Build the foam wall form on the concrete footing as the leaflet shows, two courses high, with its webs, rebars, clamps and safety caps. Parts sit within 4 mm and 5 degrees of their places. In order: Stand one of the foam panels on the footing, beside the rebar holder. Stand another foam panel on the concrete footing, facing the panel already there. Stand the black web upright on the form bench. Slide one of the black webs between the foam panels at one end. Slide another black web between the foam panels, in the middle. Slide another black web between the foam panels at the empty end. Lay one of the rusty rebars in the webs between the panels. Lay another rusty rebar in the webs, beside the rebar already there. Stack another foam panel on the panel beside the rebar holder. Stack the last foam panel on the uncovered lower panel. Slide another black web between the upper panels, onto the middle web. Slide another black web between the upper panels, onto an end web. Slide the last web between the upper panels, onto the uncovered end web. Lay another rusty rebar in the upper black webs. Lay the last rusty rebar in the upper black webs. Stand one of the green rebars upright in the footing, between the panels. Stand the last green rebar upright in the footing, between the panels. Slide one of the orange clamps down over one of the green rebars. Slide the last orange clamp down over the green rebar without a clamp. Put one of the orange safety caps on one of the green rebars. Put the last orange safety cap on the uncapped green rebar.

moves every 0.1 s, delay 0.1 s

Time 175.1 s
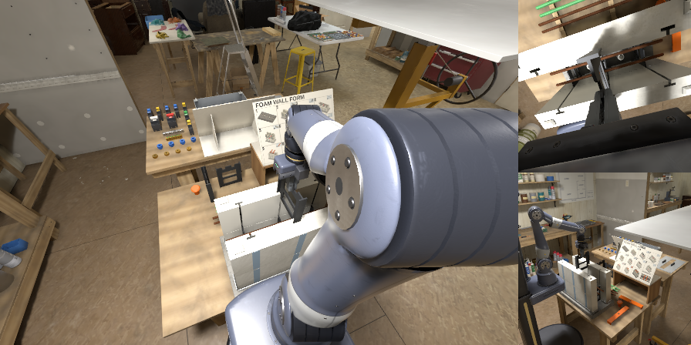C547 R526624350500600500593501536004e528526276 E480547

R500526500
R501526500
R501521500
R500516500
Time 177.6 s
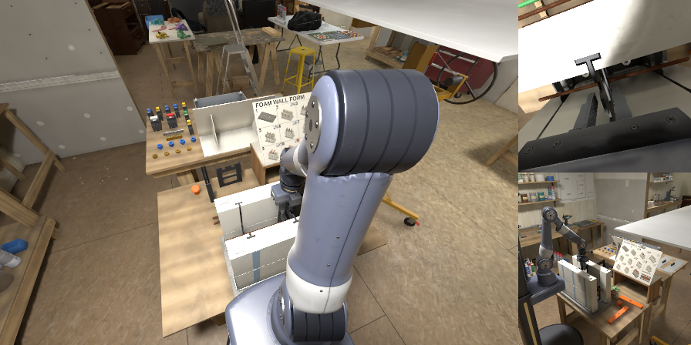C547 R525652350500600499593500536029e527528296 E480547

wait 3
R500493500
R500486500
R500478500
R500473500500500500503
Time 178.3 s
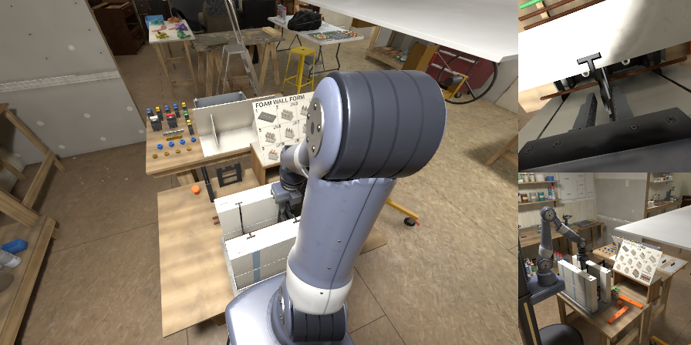C547 R525648350500600499593500536029e527527291 E480547

R497470503501500500500
R492470507502500501500
R485477513502500501500
R479486519502500501500
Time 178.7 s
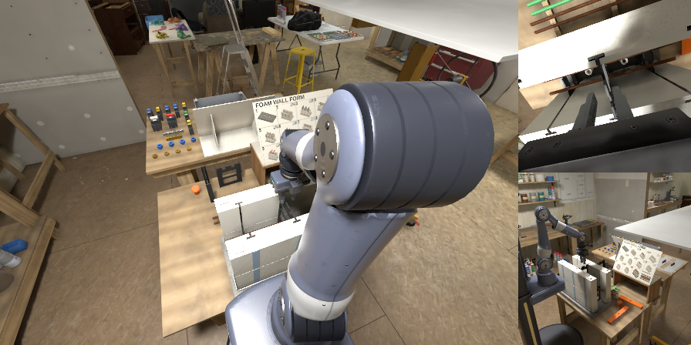C547 R523635353500600501593500536030e527526284 E480547

R471495526502500501500
R465503530503500502500
R462510533504500502500
R462515533505500502500
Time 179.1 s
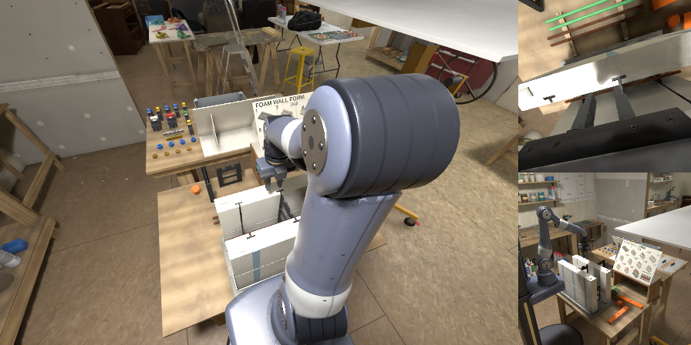C547 R509634364498600505593500536032e523528294 E480547

R463518533505499502500
R464520532505499502500
R464522532506500503500
R464523532506500503500
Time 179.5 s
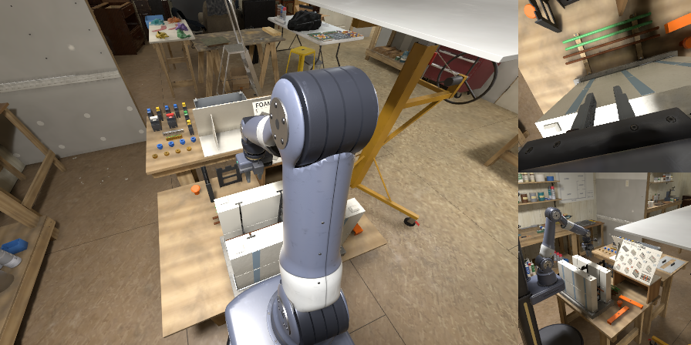C547 R492642378496599512593500537032e516534309 E480547

R465523531506500503500
R465524531506500502500
R466525530506499502500
R466525530505499503500
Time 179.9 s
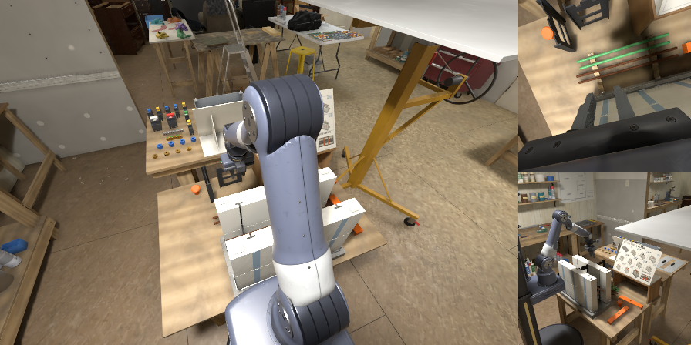C547 R476653392493598520593499537032e506543322 E480547

R466524530505500503500
R466525531506500502500
R466525531506499502500
R466525531505499502500
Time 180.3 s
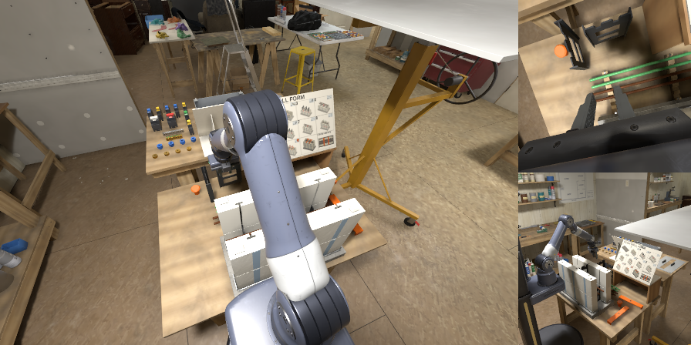C547 R461664405490596527593500537032e496555333 E480547

R466524531505500502500
R466524530505500502500
R466524530505500502500
R468523529505500502500
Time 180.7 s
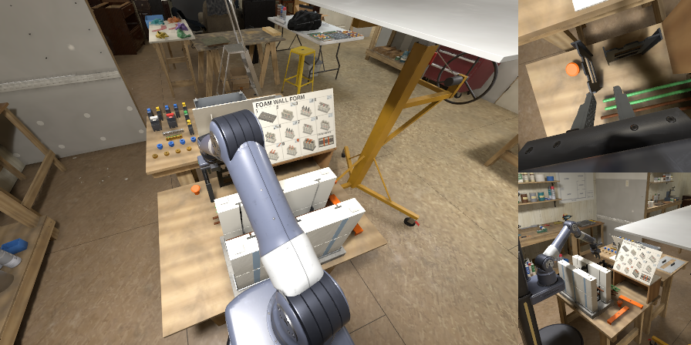C547 R445675418487594533593499538032e487572342 E480547

R473520525504500502500
R479515520503500502500
R486510514
R492506508
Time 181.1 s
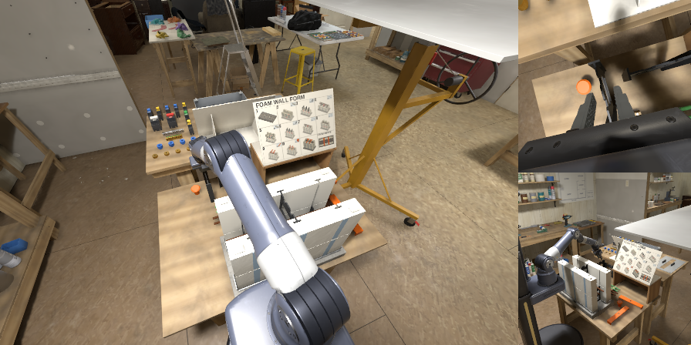C547 R433684428485592537593500537032e482586346 E480547

R497502503
hold
R501499500
R501500500501499500500
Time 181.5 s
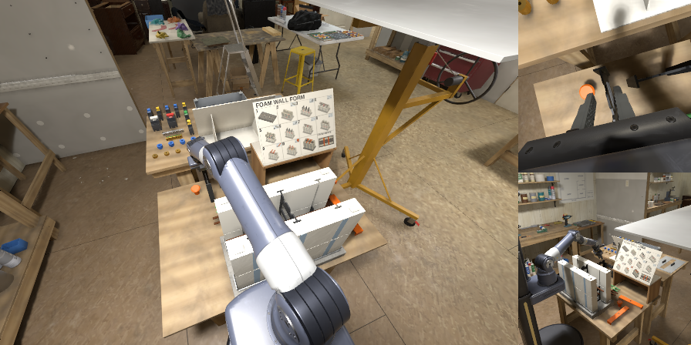C547 R432685430485592537593500537032e481588347 E480547

hold
R501499499
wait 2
R501498499
hold
